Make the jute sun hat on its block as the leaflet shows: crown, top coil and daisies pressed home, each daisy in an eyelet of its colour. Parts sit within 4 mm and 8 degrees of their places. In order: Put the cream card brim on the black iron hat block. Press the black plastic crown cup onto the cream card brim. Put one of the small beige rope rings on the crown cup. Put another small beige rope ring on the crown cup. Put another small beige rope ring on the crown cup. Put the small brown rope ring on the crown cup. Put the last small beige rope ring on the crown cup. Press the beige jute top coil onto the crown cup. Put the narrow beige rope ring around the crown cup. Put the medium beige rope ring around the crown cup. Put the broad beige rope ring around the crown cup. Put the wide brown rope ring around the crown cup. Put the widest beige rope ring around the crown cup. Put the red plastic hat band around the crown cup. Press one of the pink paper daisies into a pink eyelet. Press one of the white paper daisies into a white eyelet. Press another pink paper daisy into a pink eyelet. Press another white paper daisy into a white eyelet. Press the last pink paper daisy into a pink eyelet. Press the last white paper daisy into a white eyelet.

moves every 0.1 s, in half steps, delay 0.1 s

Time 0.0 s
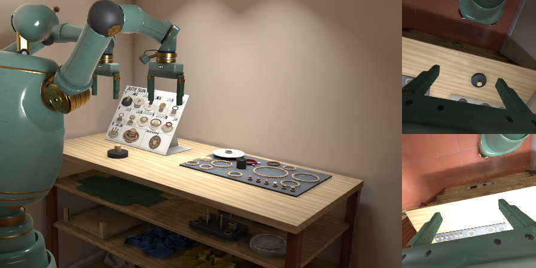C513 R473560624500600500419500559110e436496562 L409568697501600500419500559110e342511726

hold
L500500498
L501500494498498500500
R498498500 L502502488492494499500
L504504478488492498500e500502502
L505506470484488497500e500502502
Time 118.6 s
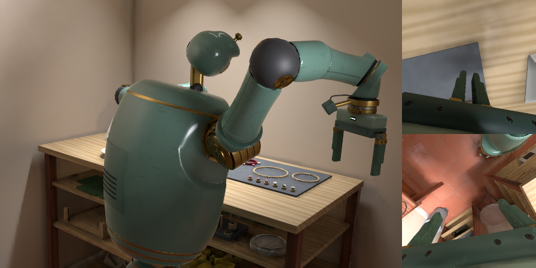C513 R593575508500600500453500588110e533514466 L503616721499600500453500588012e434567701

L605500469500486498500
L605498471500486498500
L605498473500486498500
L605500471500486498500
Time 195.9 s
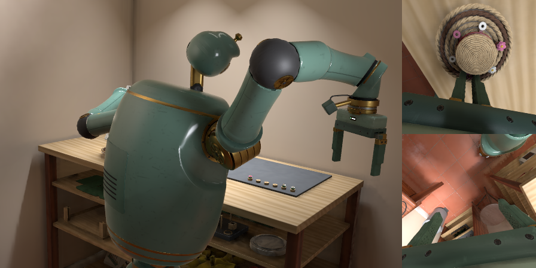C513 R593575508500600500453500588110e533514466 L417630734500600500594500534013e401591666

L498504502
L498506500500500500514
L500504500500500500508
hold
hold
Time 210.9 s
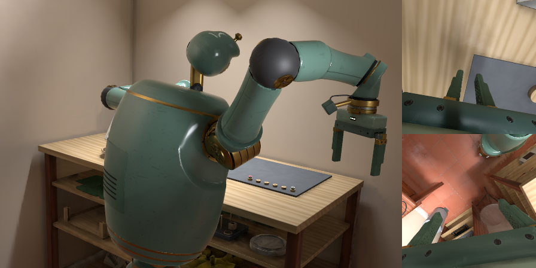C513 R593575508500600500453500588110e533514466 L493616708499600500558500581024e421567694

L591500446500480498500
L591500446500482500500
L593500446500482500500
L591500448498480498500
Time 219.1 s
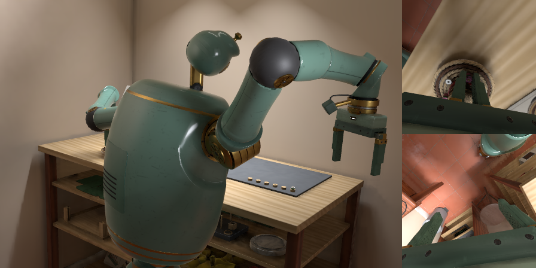C513 R593575508500600500453500588110e533514466 L402631748500600500518500598013e406587676

L500506500500500500500
L498500500
L498494500
L500492500
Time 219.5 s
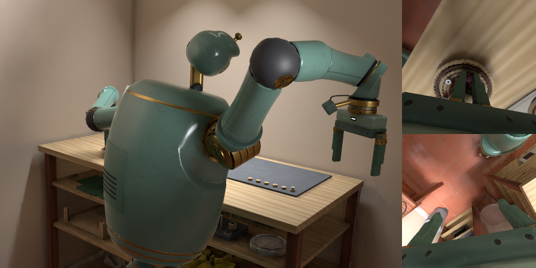C513 R593575508500600500453500588110e533514466 L402630748500600500518500598013e406587676

hold
L500498500
hold
hold
L500502500
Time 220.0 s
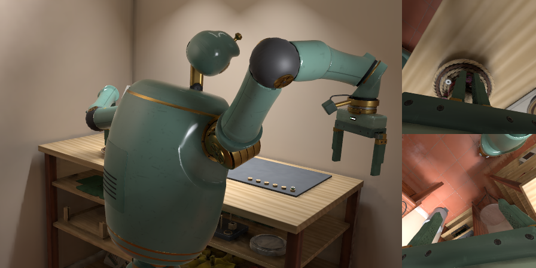C513 R593575508500600500453500588110e533514466 L402630748500600500518500598013e406586676

L500506500500500500514
L500504500500500500508
hold
L498492500
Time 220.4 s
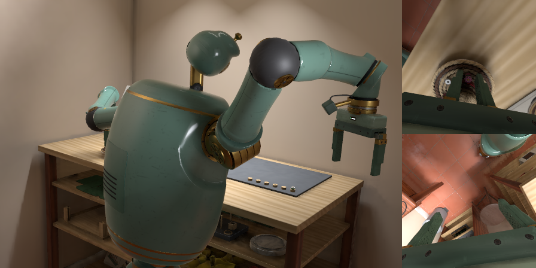C513 R593575508500600500453500588110e533514466 L402630748500600500518500598021e406587677

L496480499
L496460499
L505444497
L535444484500498500500e486476489
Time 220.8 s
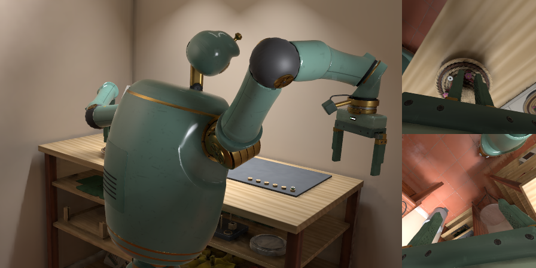C513 R593575508500600500453500588110e533514466 L402623748500600500518500598021e405582677

Re498502500 L569454468500494500503e480480478
L591474458500490500500e477482471
L600490453498488500500e482486476
L605500450496490497500
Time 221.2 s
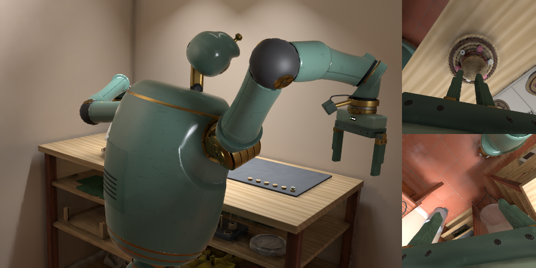C513 R593575508500600500453500588110e533514466 L420616740499600501511499599024e401579672

L605502450498490498500
L605502450498490498500e498478502
L605500450498490498500e506484511
L605500450498488498500e512482521
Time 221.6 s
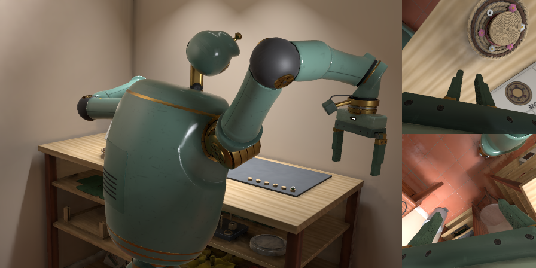C513 R593575508500600500453500588110e533514466 L442616729499600501504499600024e400574672

L605500450498488498500e517480528
L603500450498490498500e520480532
L601502449498490498500e529482540
L603500450498490498500e536486545
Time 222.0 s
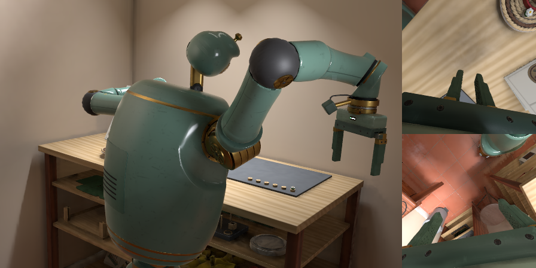C513 R593575508500600500453500588110e533514466 L464616719499600501496499600024e405570679

L603500448498490498500
L603500448498490498500
L602500446498490500500
L602500446500488500500
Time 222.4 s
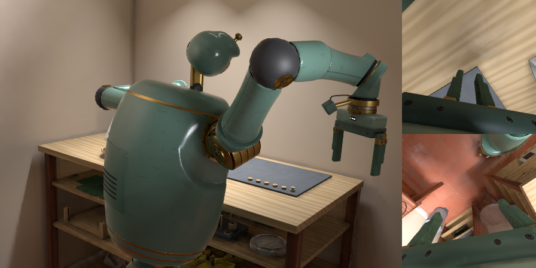C513 R593575508500600500453500588110e533514466 L486616708499600500488500599024e416566690

L602500446500488498500
L602500446498490498500
L600500443498490498500
L600500443500490498500
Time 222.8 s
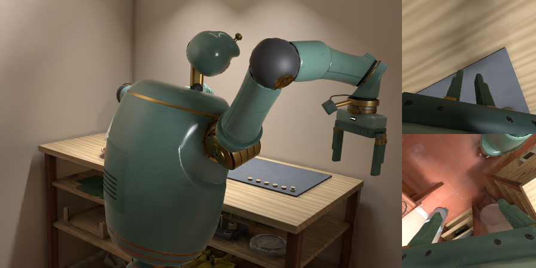C513 R593575508500600500453500588110e533514466 L508616696500600500480500598024e436566702

L598498443500490498500e610500534
L598498441500490498500
L598498441500490498500
L596500441498490500500
